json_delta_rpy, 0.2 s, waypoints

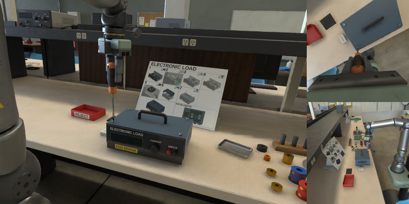R 390 -47 259, 0 1 -100, -43 -90 -1, 31. Base. Camera -194 -362 388, 91 28 -30, 31 -95 6

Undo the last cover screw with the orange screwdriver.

{"arm": {"position": {"x": 1.1, "y": 0.9, "z": -2.0}, "rotation": {"roll": -0.7, "pitch": -0.2, "yaw": 29.5}, "grip": 0.20}, "base": {"forward": -0.1, "left": 0.0, "turn_left": 0.0}}
